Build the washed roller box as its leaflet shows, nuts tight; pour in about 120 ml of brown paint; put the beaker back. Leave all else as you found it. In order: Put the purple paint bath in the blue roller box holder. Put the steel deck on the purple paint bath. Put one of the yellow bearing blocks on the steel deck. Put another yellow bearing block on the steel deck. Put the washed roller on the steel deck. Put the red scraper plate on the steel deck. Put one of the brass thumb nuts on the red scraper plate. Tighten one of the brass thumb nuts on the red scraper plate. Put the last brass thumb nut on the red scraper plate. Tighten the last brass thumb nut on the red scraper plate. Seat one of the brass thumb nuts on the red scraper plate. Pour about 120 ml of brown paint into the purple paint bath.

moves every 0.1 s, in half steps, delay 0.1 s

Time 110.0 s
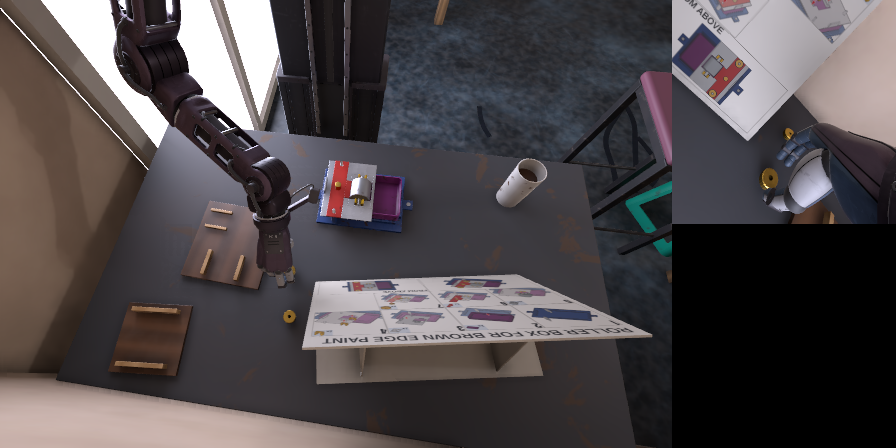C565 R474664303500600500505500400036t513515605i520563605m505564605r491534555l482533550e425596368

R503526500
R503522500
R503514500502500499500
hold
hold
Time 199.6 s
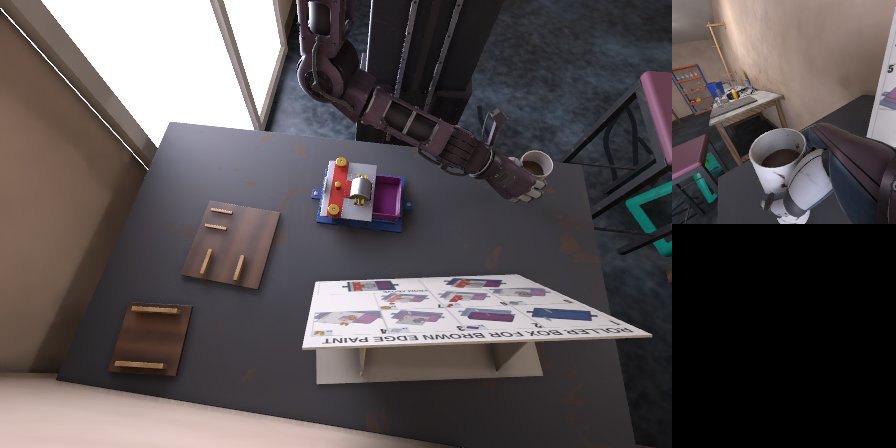C565 R597647347568558545555500416047t513510605i518568605m503570605r490569602l477565592e496602371

R428472481498490501500t500515498i500494499r500498500
R420474477498488501500
R414478476500488503500
R414484476500488503500t501514499i500495500
R414488476498488501500t501513499
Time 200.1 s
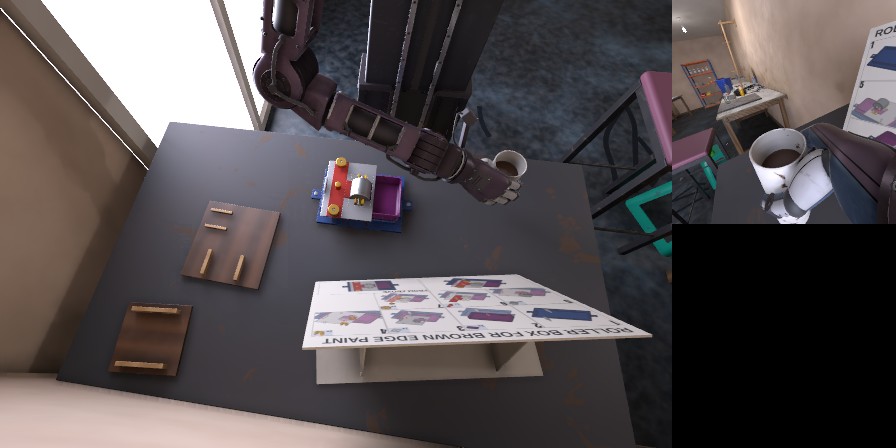C565 R579641343563560549561500421046t512510604i518568605m503570605r489569602l477565592e478597363

R414490476498486501500t501512499
R414494476498488504500t501513499
R413498478498488504500t501514498
R416500478498488501500
R416502478498486501500
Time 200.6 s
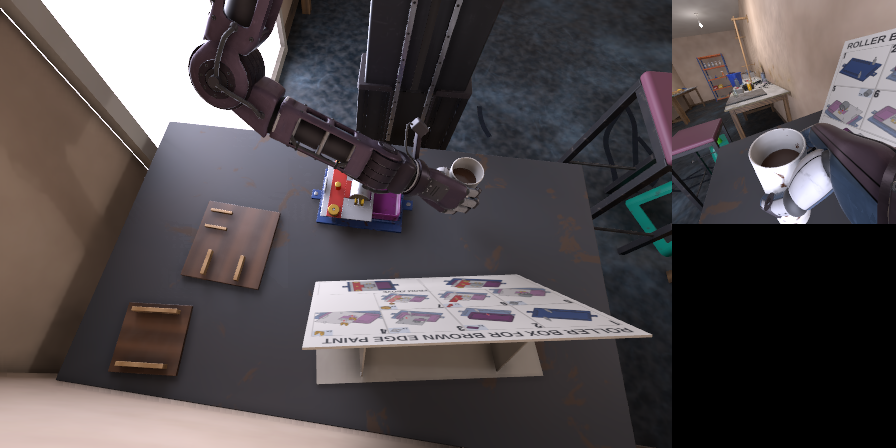C565 R557639337557562554569500428047t513510605i518568605m503570605r489569602l477565592e460585352

R416502478498486501500
R414504479498486504500
R420506480500488503500
R431508481498490501500t500512499
R446508484498492501500
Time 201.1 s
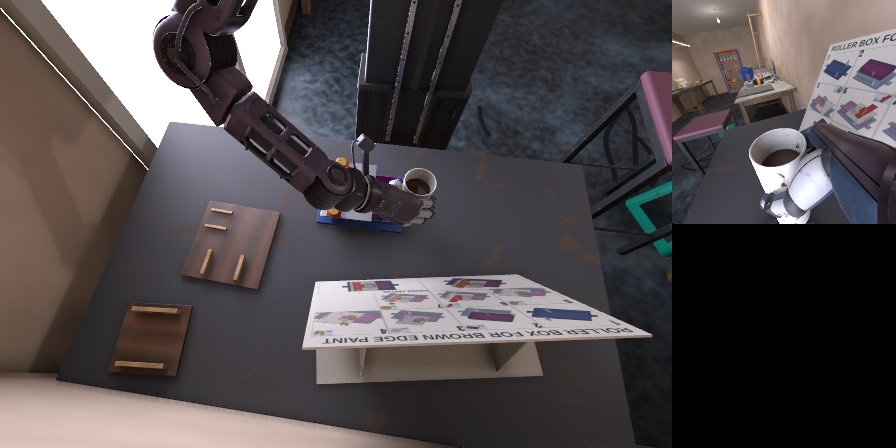C565 R535640332549564559576501436046t513510604i518568605m503570605r489569602l477565592e451580356

R461508490
R477506493500496503500
R486504496t500514498
R493500498
hold
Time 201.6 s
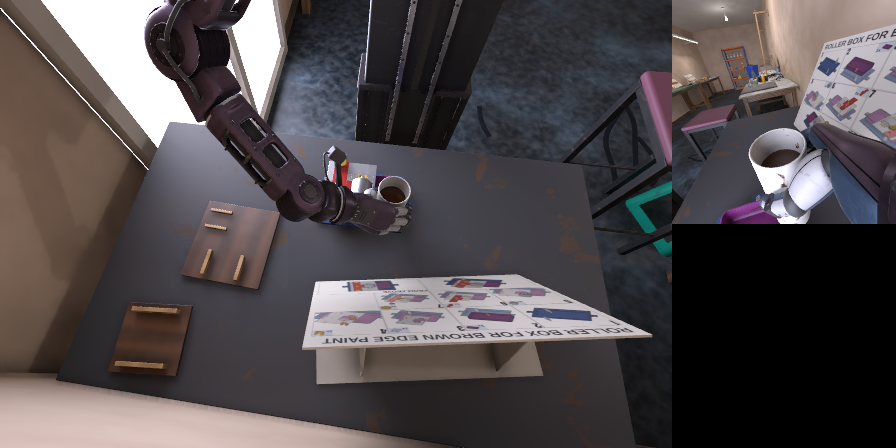C565 R526642329546565561579501439047t512510604i518568605m503570605r489569602l477565592e450579356

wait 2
Rt501512499
R503500500497500500500
R504500502490500500500
R504500505478498502500t500512499e488492510
R503500507471498503500t500513499
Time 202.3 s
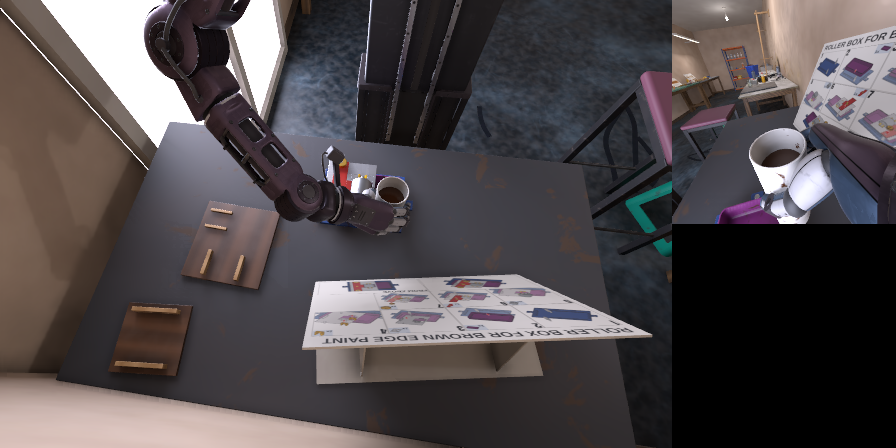C565 R525642329546566559579499439047t513510604i518568605m503570605r489569602l477565592e449579357

R502500509467500504500
R504500512467500504500
R503502513465500505500
R503504513467500504500t500514498
R503504513465500505500t501514498
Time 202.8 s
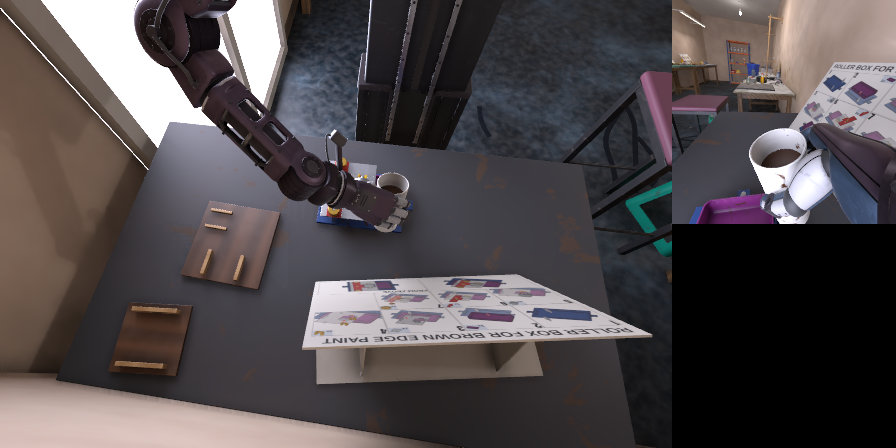C565 R526643331543581540580486442047t512510605i518568605m503570605r489569602l477565592e446577362

R504504512465500505500
R504506512465500505500
R503510510468500505500
R503514507467500506500
R504516505465500505500t500512499m500495500
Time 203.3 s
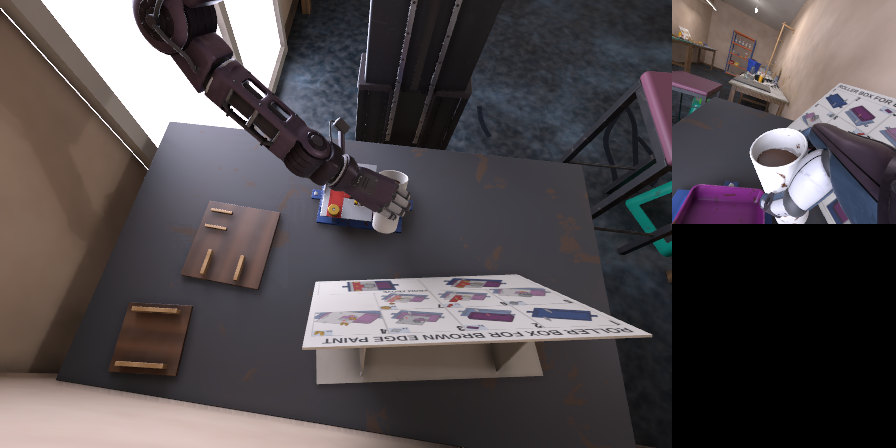C565 R526645333540591514581473448046t513510604i518568605m503570605r489569602l477565592e444577369

R503518503465500505500r500499500
R501518502470500504500t499512499m500495499
R503514500475500504500i500496500
R503510500484500503500t499511499
hold
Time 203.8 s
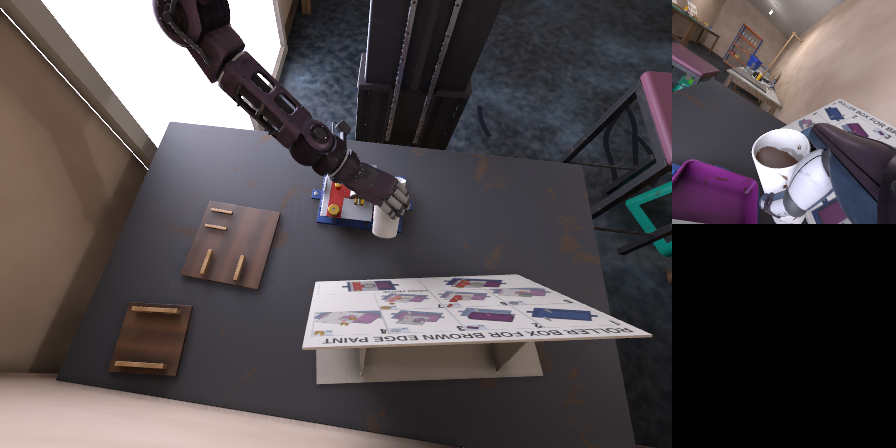C565 R526650333536593490582463457047t513510605i518568605m503570606r489569602l477565592e447581378

R500500500t499513499i500495500
hold
Ri500495499
Rt499514498
Ri500494499m501494499
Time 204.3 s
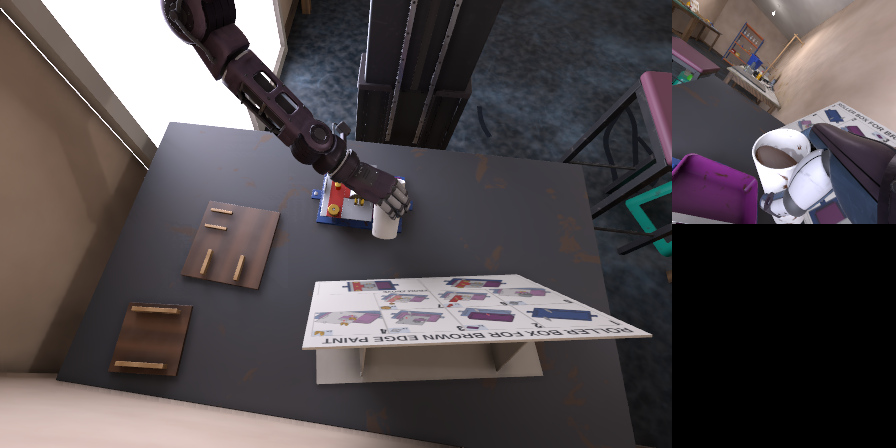C565 R526650333536592487582462458047t513510605i518568606m503570606r489569602l477565592e448581380

hold
hold
hold
Rt499512499i500495500m500495499
Ri500496500
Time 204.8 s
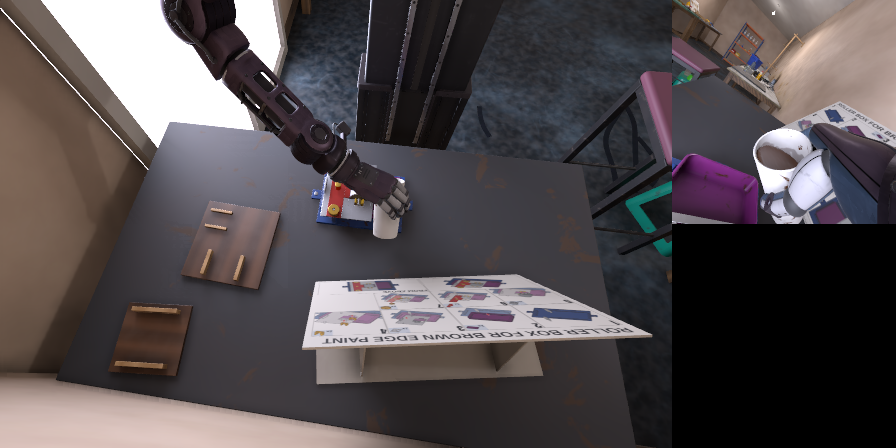C565 R526650333536592487582462458046t513510604i518568605m504570606r489569602l477565592e448581380

Rt499511499
Rt500512499
Rt500513499i499495500
hold
hold
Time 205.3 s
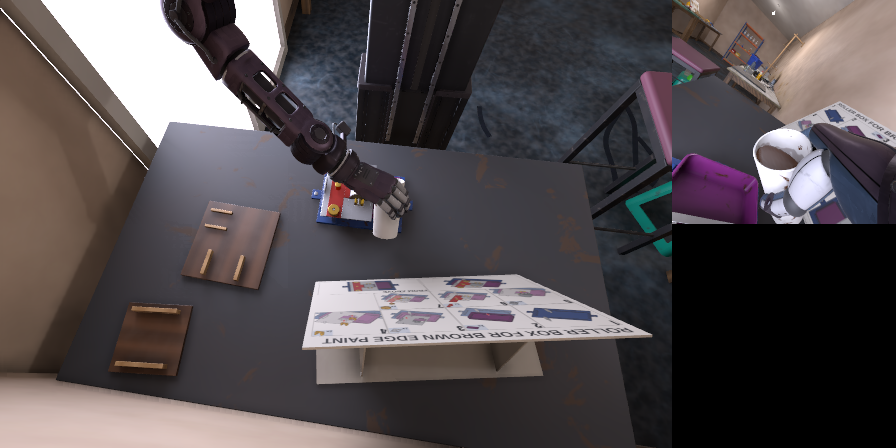C565 R526650333536592487582462458047t513510605i518568605m503570606r489569602l477565592e448581380

Rt500514498i500494499m500494499
Rt500515498
hold
Rt499514498
Rt499513498i500495500
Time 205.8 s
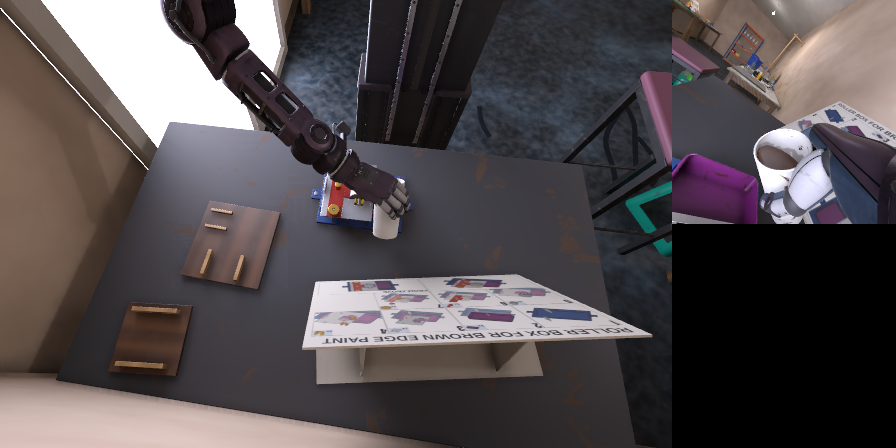C565 R526650333536592487582462458046t513510605i518568605m503570606r489569602l477565592e448581380

hold
Rt499512499m500495499
hold
Rt499511499i500496500
R504500499494502502500t499512499
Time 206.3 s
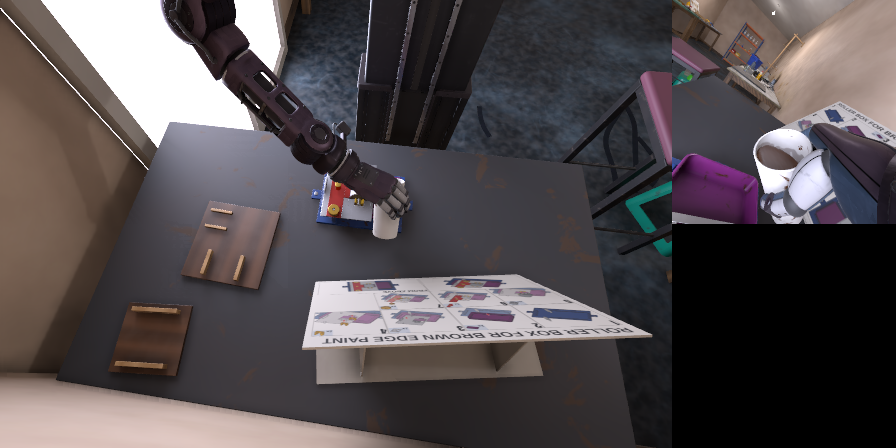C565 R526650333536592487582462458047t513510604i518568605m503570606r489569602l477565592e448581380

R504500499491504505500t500513499i500495500
R504500499488504504500t500514498
R503500500487504506500i500494500m501494499
R504502502487504506500
R503502500487504506500
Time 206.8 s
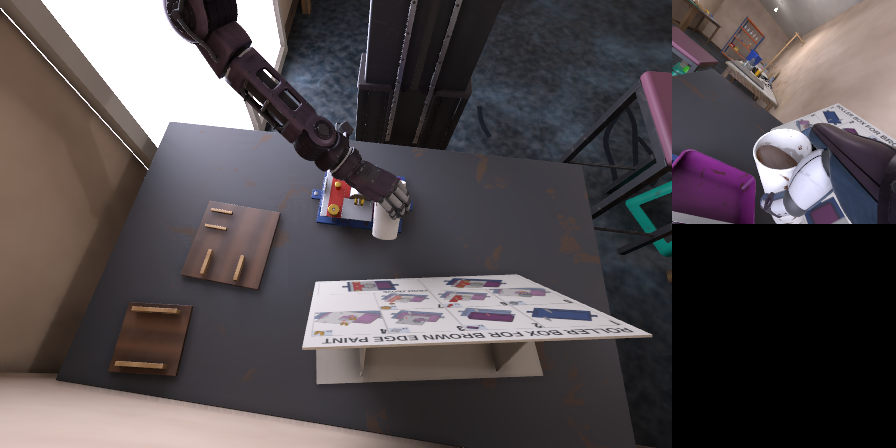C565 R526651333533592480582461458046t513510605i518568605m503570606r489569602l477565592e448582382

R504502499485502504500
R504502499485502504500t500512499i500495499m500495499
R504504502487502503500
R503504500487502503500
R501504502484500503500t500512499
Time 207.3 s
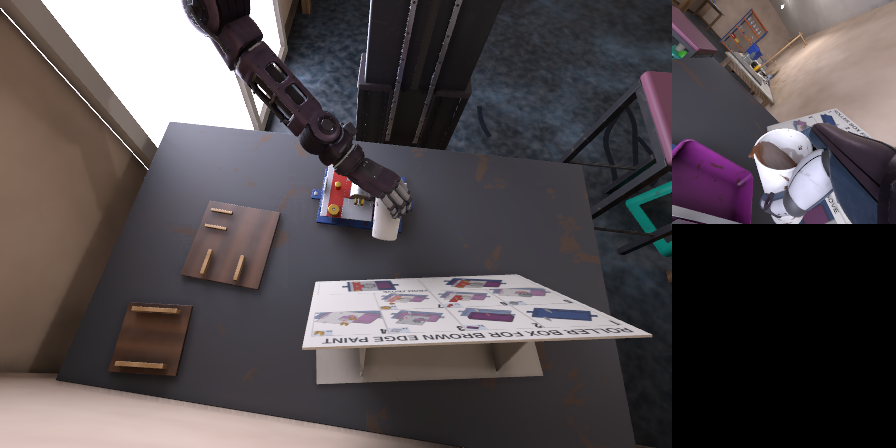C565 R526651332529590469583460461047t513510604i518568605m504570606r489569602l477565592e453585390

R501502502484500503500
R501502502484500503500
R501502502487500503500
R503502500486500501500
R503502500486500501500
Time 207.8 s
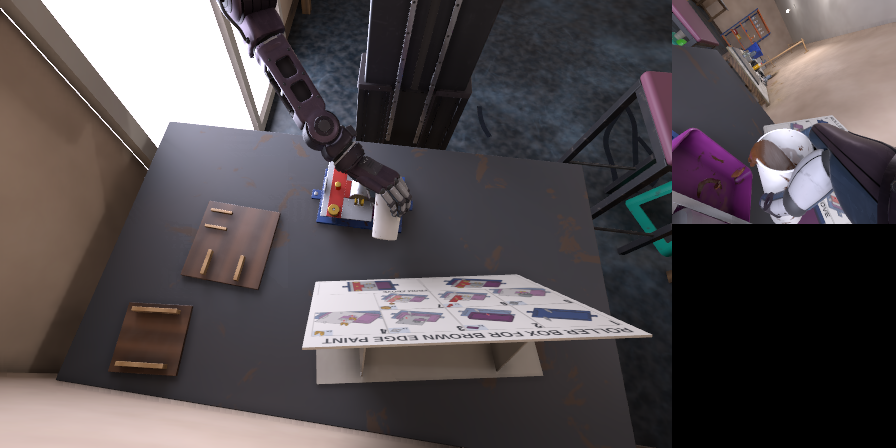C565 R526652333528586457584456467047t513510605i518568605m503570606r489569602l477565592e462588402

R503500500484502503500
R501500502485502504500
R501500502485500504500
R501500502487500503500
R503500500486500501500
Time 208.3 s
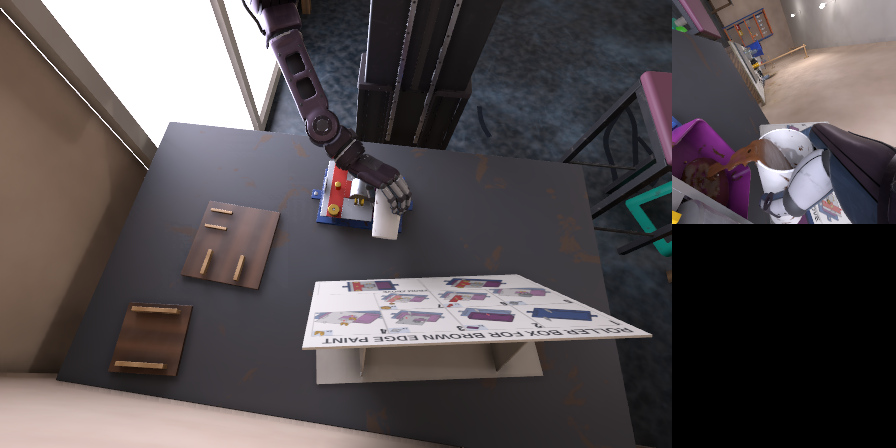C565 R526652333526581447584454472047t514510605i518568605m503570606r489569602l477565592e471589409

R501498502486500501500
R503498503485500504500
R503498503485500504500
R501498502486502501500
R501498502486500501500
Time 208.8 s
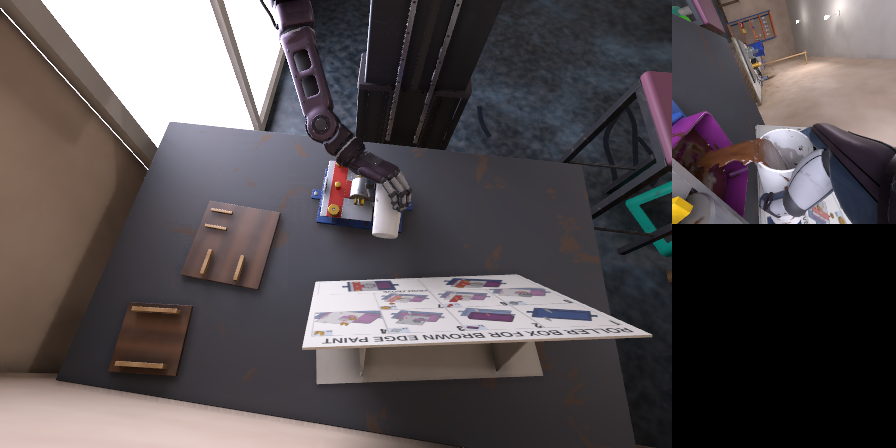C565 R526652333525574437585453478047t514510605i518568605m503570606r489569602l477565592e478590414

R503498503487500503500
R503498503487500503500
R501498502487500503500
R503498500488500502500
R502500499491500502500
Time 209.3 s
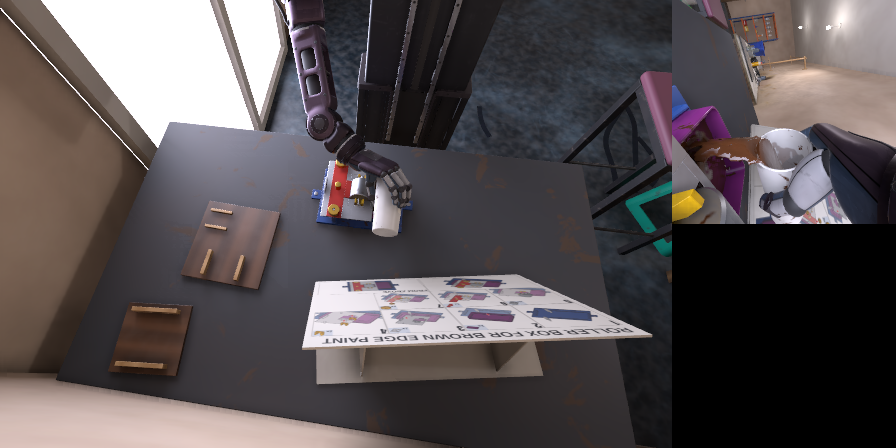C565 R526651334524566429586452483047t514510605i518568605m503570606r489569602l477565592e485590417

hold
hold
hold
hold
hold
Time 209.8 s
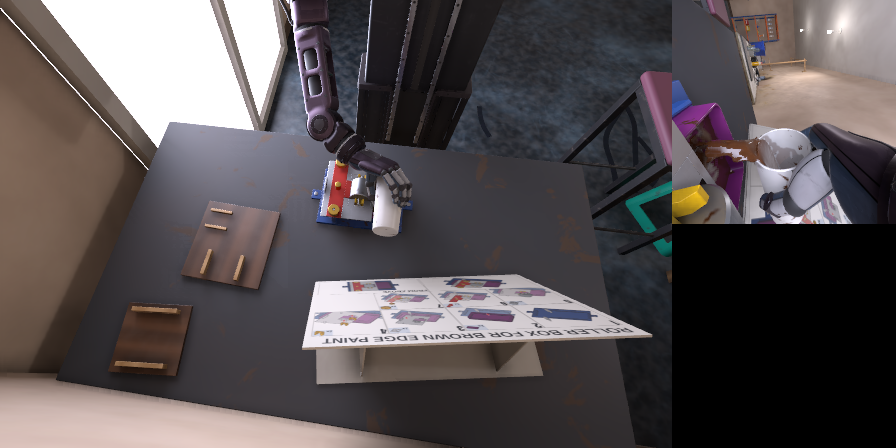C565 R526651334523564426586452485047t514510605i518568605m503570606r489569602l477565592e486591417

hold
hold
hold
hold
hold
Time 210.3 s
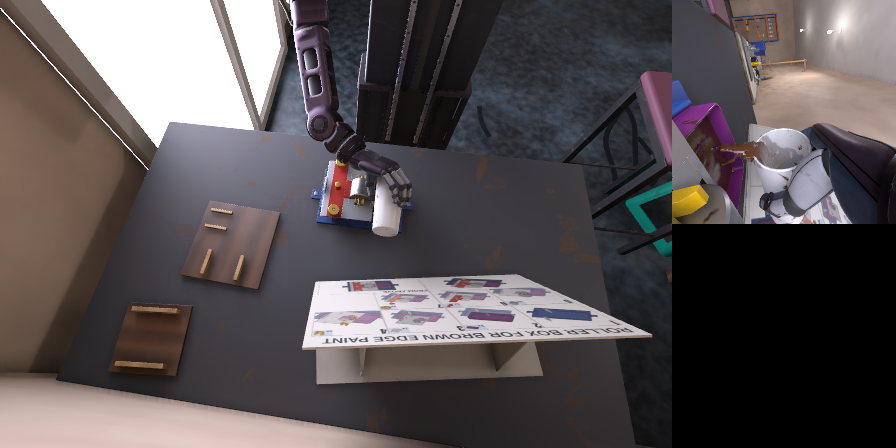C565 R526651334523564426586452485047t514510605i518568605m503570606r489569602l477565592e486591417

hold
hold
hold
hold
hold
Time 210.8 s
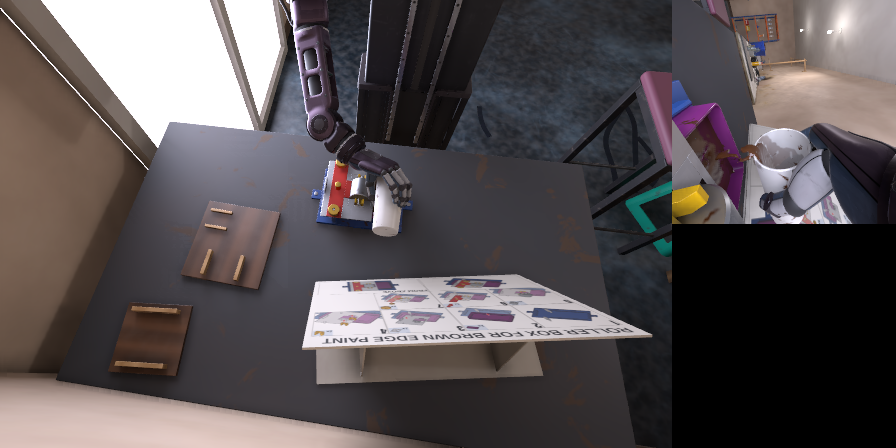C565 R526651334523564426586452485047t514510605i518568605m503570606r489569602l477565592e486591417

hold
R502500499502500499500
R502500496513500497500e493500498
R502502493526500497500
R501504489533500496500
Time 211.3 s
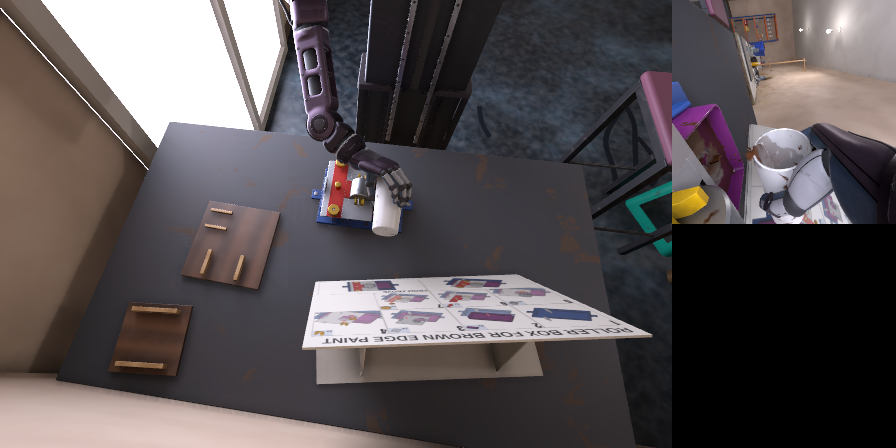C565 R526651334524565428586451484047t514510605i518568605m503570606r489569602l477565592e486591417

R500504490535500495500
R500502490535500495500
R501500492535500495500
R502498493535500495500
R502494496536500494500
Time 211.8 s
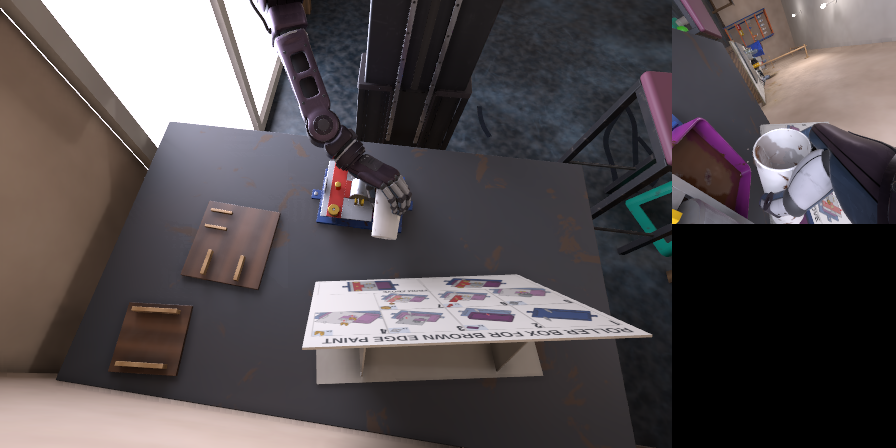C565 R526653333526582450584455470047t514510605i518568605m503570606r489569602l477565592e472590409

R502490496536500494500
R502486496536500494500e445484444
R500484497536500494500e463488458
R502482499533500494500
R502486499523500497500
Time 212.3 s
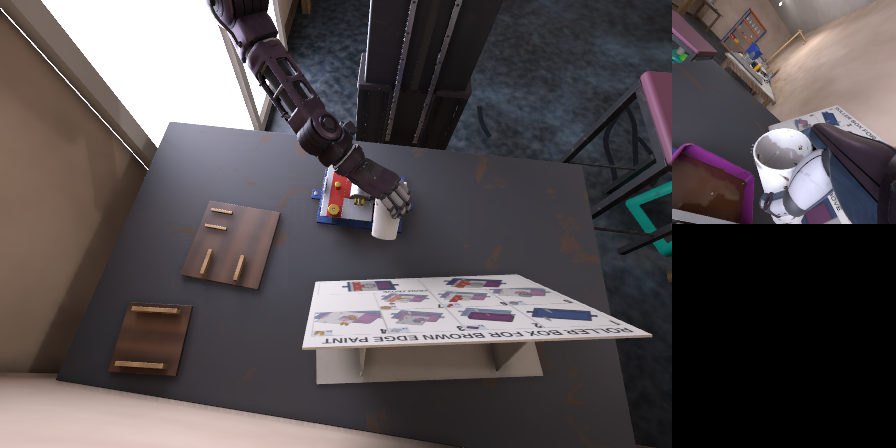C565 R526651333530592476582462458047t514510605i518568605m503570606r489569602l477565592e458587396

R502494499512500498500
R503498500
hold
hold
hold
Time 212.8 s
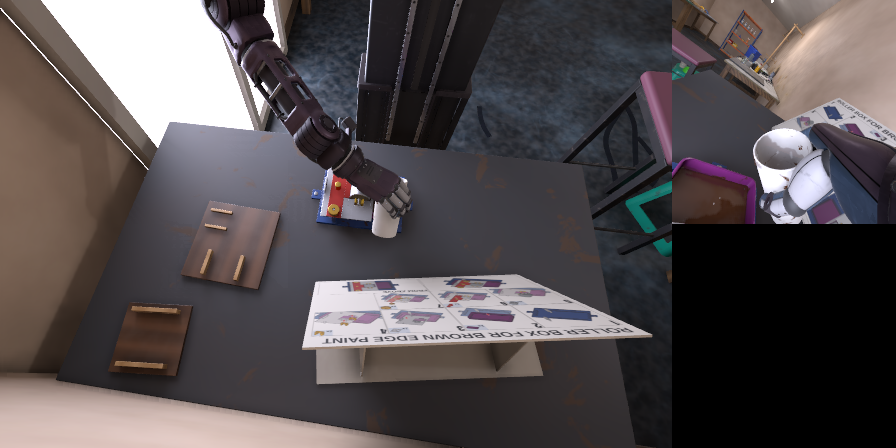C565 R526649333532594486582466454047t514510605i518568605m503570606r489569602l477565592e457587395

hold
hold
R502500499
hold
R502494499509500498500
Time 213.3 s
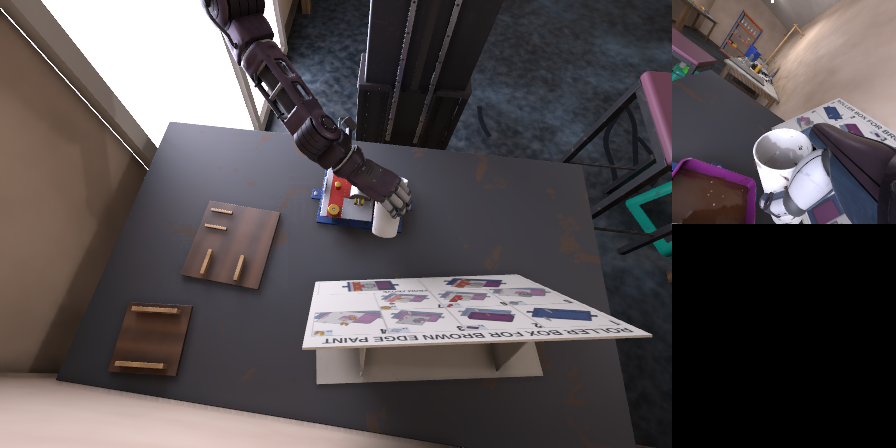C565 R526649333532594486582465454047t514510605i518568605m503570606r489569602l477565592e457587395

R502486499519500498500
R500482497529500497500
R501482494533500496500
R501484489536500494500
R502486486536500494500
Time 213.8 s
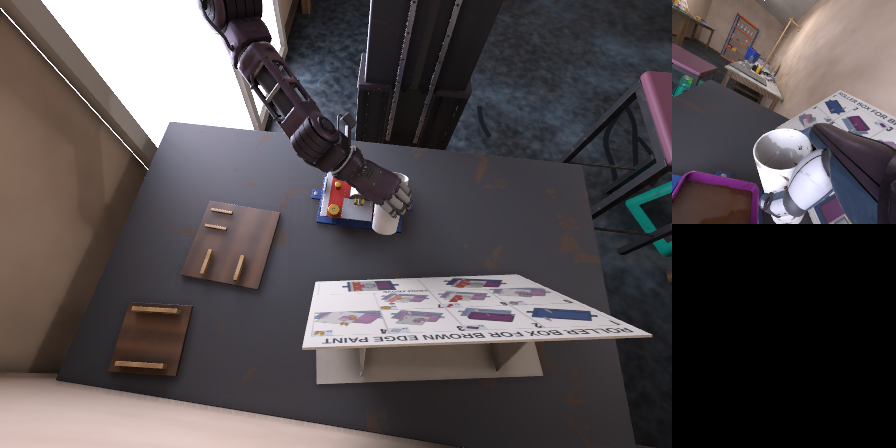C565 R526646333534594502581472449047t514510605i518568605m503570606r489569602l477565592e456587392

R502490486537500496500
R500492487536500497500
R500494487535500495500
R500496487536500494500
R500496487536500494500
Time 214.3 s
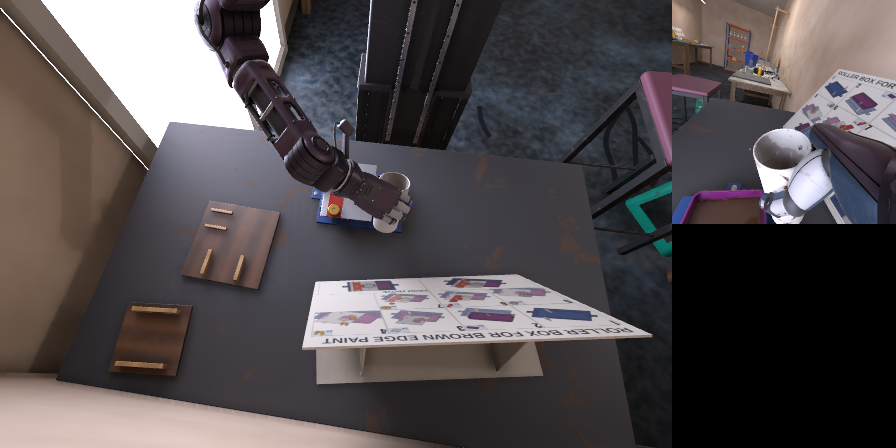C565 R526644331538588530580485442047t513510605i518568605m503570606r489569602l477565592e456588382

R501496489535500495500
R501498492532500498500
R501498492527500496500
R501498494516500497500
R502500499507500499500
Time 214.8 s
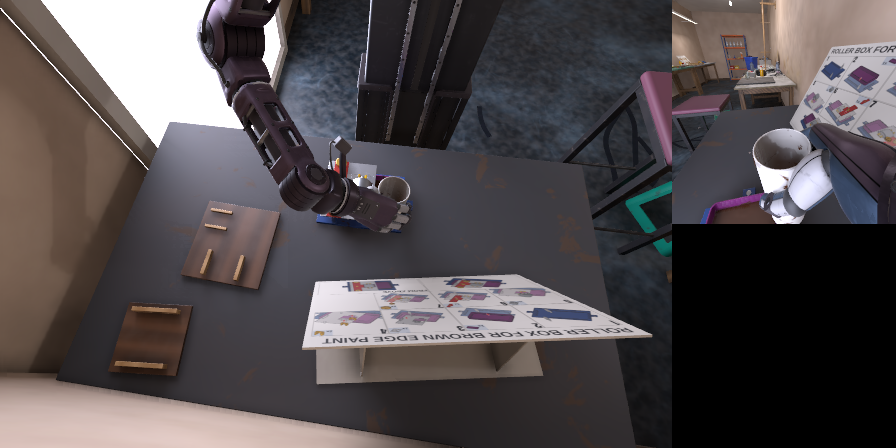C565 R526643330541574553580499440047t513510605i518568605m503570606r489569602l477565592e459590373

R501500502
hold
hold
hold
hold
